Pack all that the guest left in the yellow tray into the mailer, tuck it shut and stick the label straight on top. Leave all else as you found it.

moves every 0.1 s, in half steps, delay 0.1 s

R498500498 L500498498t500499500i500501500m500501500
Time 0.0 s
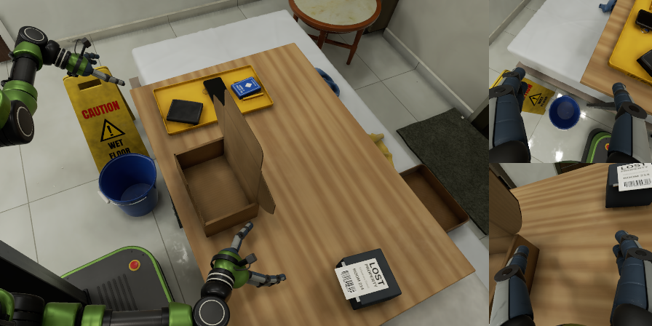C557 R517711318569553549548517414126t500425646i512574647m488574647e406657268 L389712475546571553572505431126t500575645i512426647m488426647e367658374

L508500494500498500500t500497501i500502501m500502501
L522500488500494500500t500493503i500506502m500506502
L552502474498488502500t500497501i500502501m500502501
R500498498 L586504459496480502500t500494502i500505502m500505502
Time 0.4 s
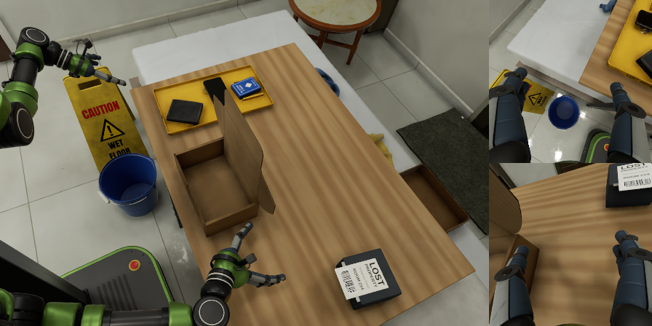C557 R517711318569553549548517414126t500425646i512574647m488574647e406657268 L393712474545571554574505433123t500570647i512430648m488430648e368659371

L616506445494472504500t500491502i500507502m500507502
L635508435494468504500t500492502
L645508429494466504500
L649508427496464502500t500510496i500493497m500493497
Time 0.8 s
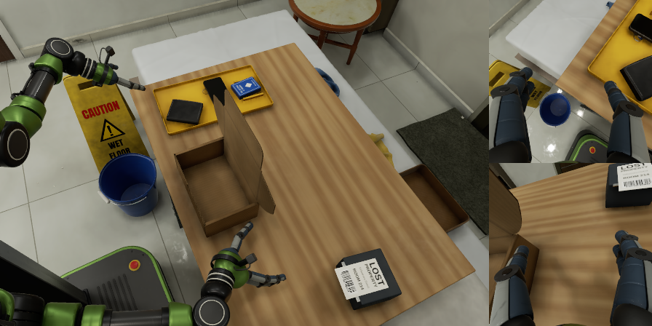C557 R518711318569553549548517414126t500425646i512574647m488574647e406657268 L416714463531575558585505448109t500562649i512436650m488436650e367658358

L649508427496464502500t500511496
L649508429494464502500
L647508431494466502500
L643506435496468500500
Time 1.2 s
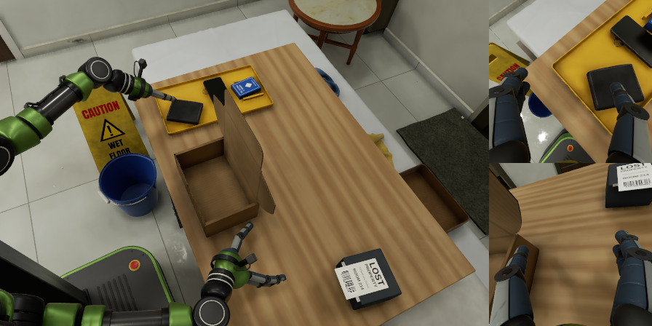C557 R517711318569553549548517414126t500425646i512574647m488574647e406657268 L436716453518578560593506465126t500573645i512428647m488428647e361658356

L624504443496474500500
L596500457498480498500
L560500472498488498500
hold
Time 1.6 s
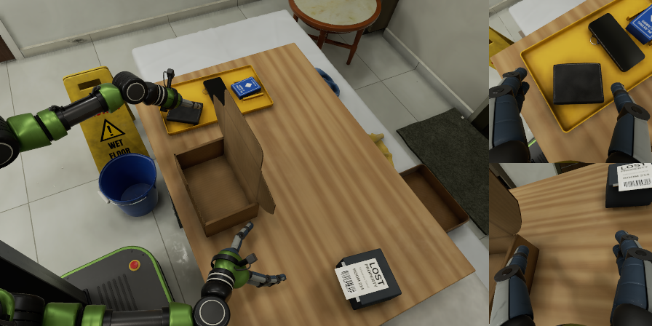C557 R518711318569554549548517414126t500425646i512574647m488574647e406657268 L454717446509579561597506477126t500573645i512428647m488428647e363658363

hold
hold
hold
hold
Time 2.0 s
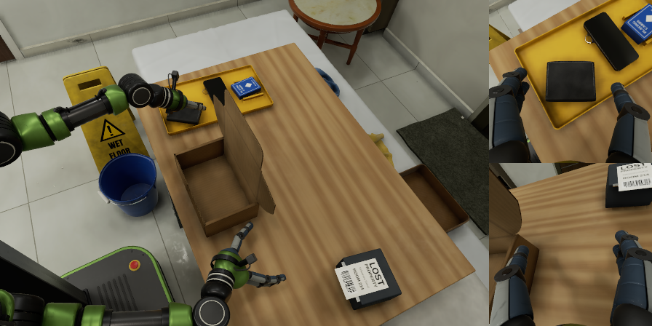C557 R517711318569553549548517414126t500425646i512574647m488574647e406657268 L455717445509579561597506478126t500573645i512428647m488428647e364658364

hold
hold
L498498498
L496498498
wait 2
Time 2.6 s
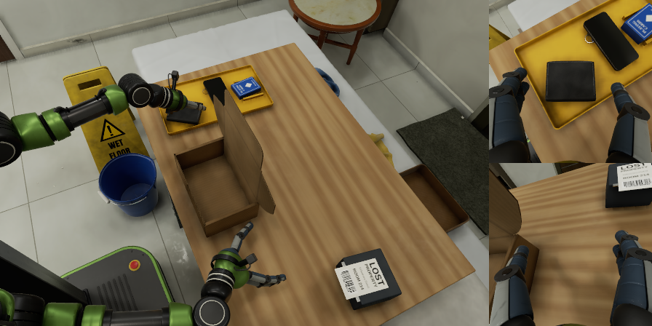C557 R517711318569553549548517414126t500425646i512574647m488574647e406657268 L455716445509579561597506478126t500573645i512428647m488428647e364658364

hold
L500510502
L500524506
L500544512
L500560518
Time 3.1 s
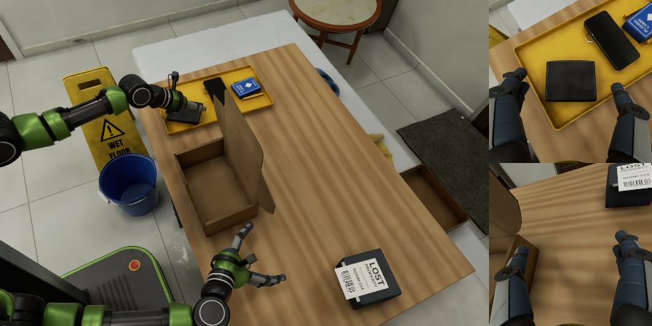C557 R517711318569553549548517414126t500425646i512574647m488574647e406657268 L455719446509579561597506478126t500573645i512428647m488428647e365659364

L502562520
L502554520t500496500i500504500m500504500
L500540514t500488500i500512500m500512500
L498526510t500488500i500512500m500512500
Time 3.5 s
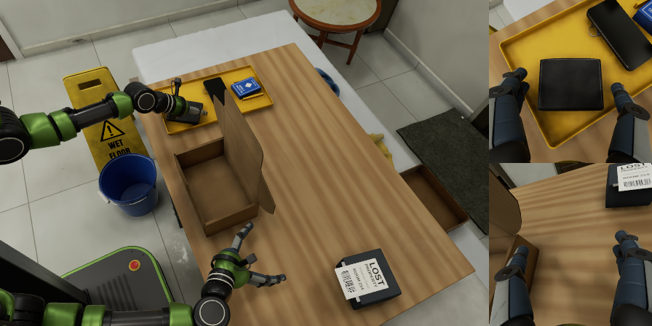C557 R518711318569553549548517414126t500425646i512574647m488574647e406657268 L455729449509579561597506478117t500568646i512433647m488433647e369659367

L498514504t500489500i500511500m500511500
Lt500500501i500499500m500499500
Lt500496502i500501501m500503502
Lt500490502i500505501m500508502
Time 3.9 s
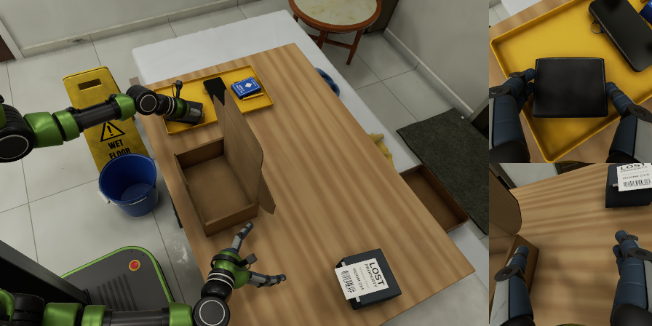C557 R517711318569553549548517414126t500425646i512574647m488574647e406657268 L455731450509579561597506478107t500563646i512440647m488438647e369659368

Lt500486502i500509502m500510502
Lm500510501
Lt500487501i500510501m500512501
hold
Li500509501m500512501
Li500507501m500513501
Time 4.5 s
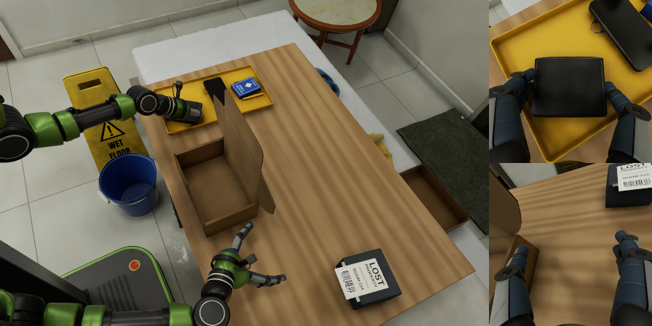C557 R517711318569553549548517414126t500425646i512574647m488574647e406657268 L455731450509579561597506478100t500559646i512444648m488439647e369659368

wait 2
L498492500
L498480500
L500454500
L500430496t500487501i500506500m500516501
L498406484500504500500
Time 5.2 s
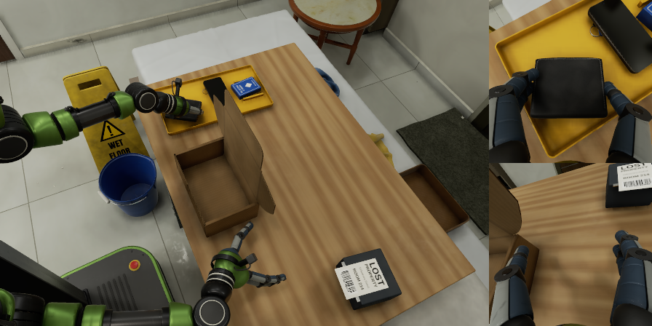C557 R517711318569553549548517414126t500425646i512574647m488574647e406657268 L455724450509579561597506477099t500558646i512446648m488439647e368659367

L498392462500512500500
L495404422500524500500
L495424384500538500500
L499446358500548500500
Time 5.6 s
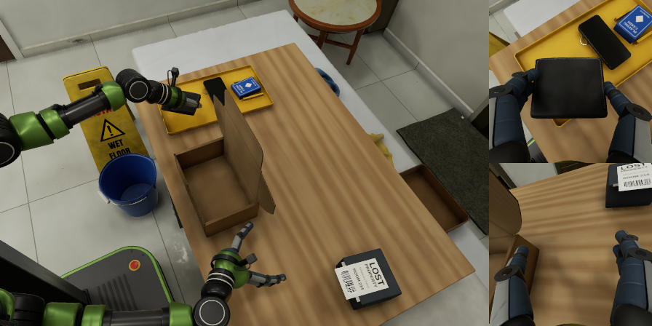C557 R517711318569553549548517414126t500425646i512574647m488574647e406657268 L455709437518579559593506464098t500558646i512446647m488439646e360658361

L507456348500552500500
L523466348500554500500
L541474354500554500500
L563482359500554500500
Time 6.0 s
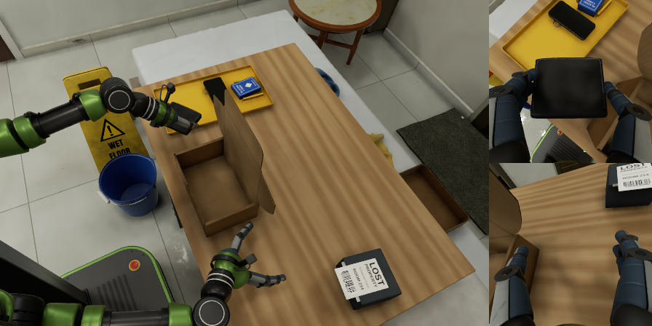C557 R517711318569553549548517414126t500425646i512574647m488574647e406657268 L460704412534579551578507438098t500558646i512446647m488439646e349656357

L583490367500554500500
L599496371498554498500
L607500375498554498500
L607502377498554500500
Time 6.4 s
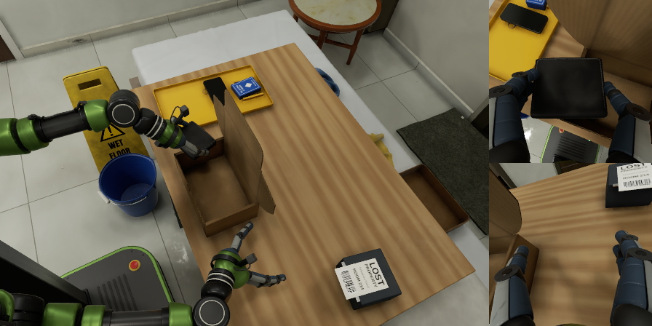C557 R517711318569553549548517414126t500425646i512574647m488574647e406657268 L475703391548579539557506418098t500558646i512446647m488439646e353657363

L603502385498552500500
L585500405498542500500
L561500431498530498500
L536498460500518498500
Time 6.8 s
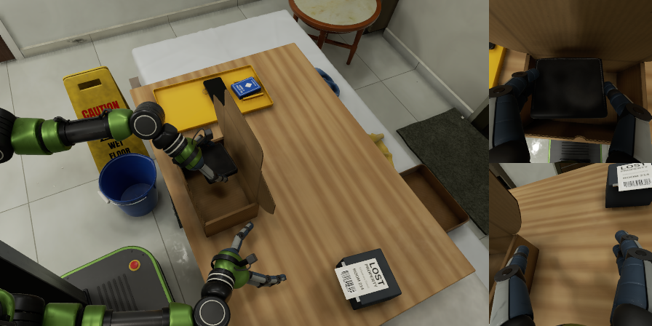C557 R518711318569554549548517414126t500425646i512574647m488574647e406657268 L489704377555579528537506407098t500558646i512446647m488439646e365659367

hold
L504498492500504500500
hold
hold
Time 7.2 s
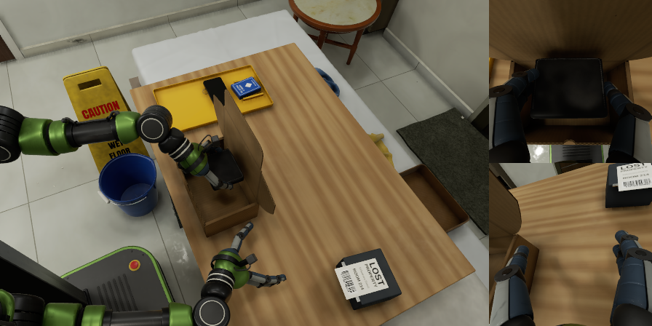C557 R517711318569553549548517414126t500425646i512574647m488574647e406657268 L490703375556579526535506407098t500558646i512446647m488439646e367659367

hold
L498512500
L498528500
L498558500
L498584500
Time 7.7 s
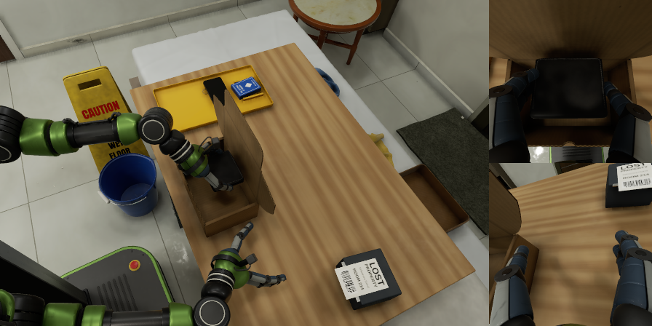C557 R517711318569553549548517414126t500425646i512574647m488574647e406657268 L490709375556579526535506407098t500558646i512446647m488439646e367659367

L498600500
L498604500
L498592500
L498574500
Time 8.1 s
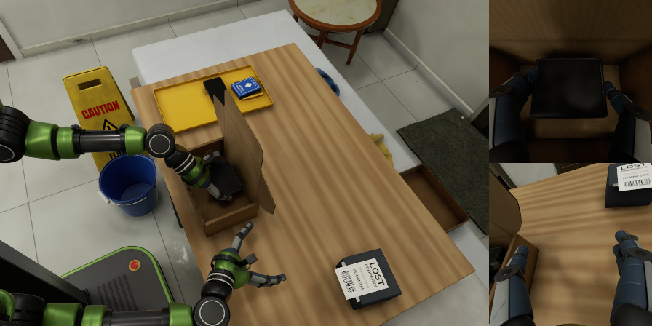C557 R518711318569553549548517414126t500425646i512574647m488574647e406657268 L490724375556579526535506407098t500558646i512446647m488439646e370659367

L496550498
L498530498t500491501i500504500m500512502
L498516500t500497500i500501500m500504501
L498506500t500501500i500499500m500499500
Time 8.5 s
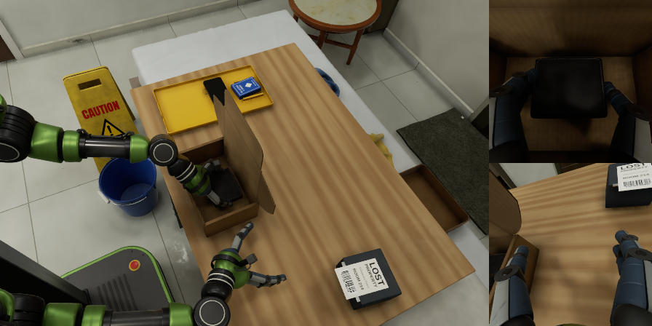C557 R518711318569553549548517414126t500425646i512574647m488574647e406657268 L490731375556579526535506407099t500558646i512445647m488438646e371659367

Lt500502500i500498500m500498500
Lt500503500i500496500m500497500
Lt500504500i500495500m500497500
Lt500509500i500488500m500492500
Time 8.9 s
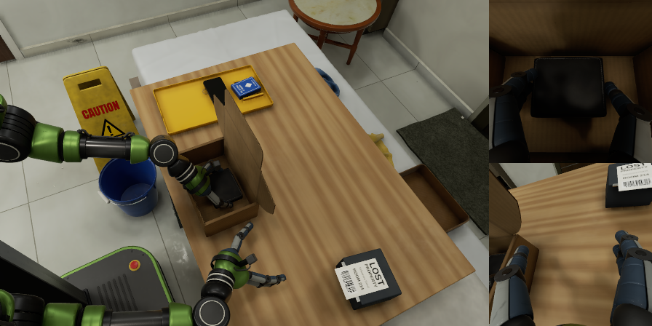C557 R517711318569553549548517414126t500425646i512574647m488574647e406657268 L490731375556579526535506407108t500563646i512442647m488434646e371659367

Li500485499m500495500
Li500485498m500498500
Lt500502500i500495499
Li500501500
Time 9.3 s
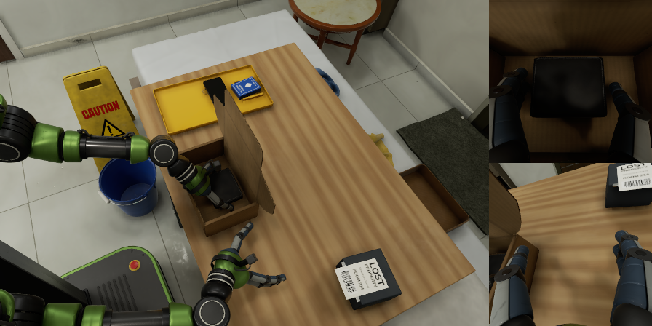C557 R518711318569553549548517414126t500425646i512574647m488574647e406657268 L490731375556579526535506407123t500571646i512430647m488430646e371659367

hold
Li500502500
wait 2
L498482500
L498460500
L498422498
L498390502t500496500i500504500m500505500
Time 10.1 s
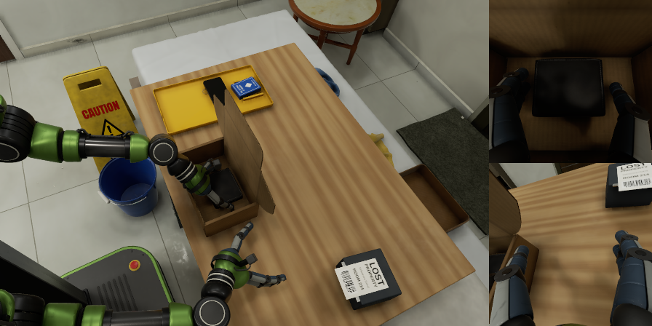C557 R518711318569553549548517414126t500425646i512574647m488574647e406657268 L490726375556579526535506406123t500571646i512430647m488430646e370659367

L492374514t500489500i500512500m500513500
L480378534500500498500t500489500i500512500m500512500
L461410574502500498500t500489500i500511500m500512500
L443446614504500496500t500490500i500510500m500505500
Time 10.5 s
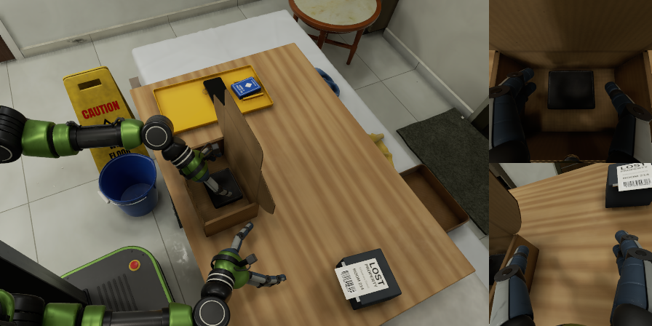C557 R517711318569553549548517414126t500425646i512574647m488574647e406657268 L488707380557578526535506406098t500559646i512443647m488444647e365659366

L427476645504500494500t500496500i500505500m500505500
L421488659504500494500t500497500i500504500m500504500
L417492663506498494500i500501500m500502500
L419494665506498494500t500494500i500505500m500505500
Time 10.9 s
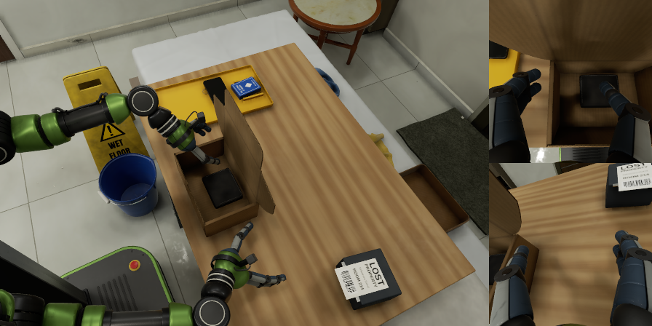C557 R517711318569553549548517414126t500425646i512574647m488574647e406657268 L478704401559576527534506406088t500553646i512449647m488448646e362658363

L427498663506498494500t500500499i500501500m500502500
L441500660506500494500t500495500i500505500m500506500
L471506656506500494500t500501500i500499500m500499500
L501514650506498496500
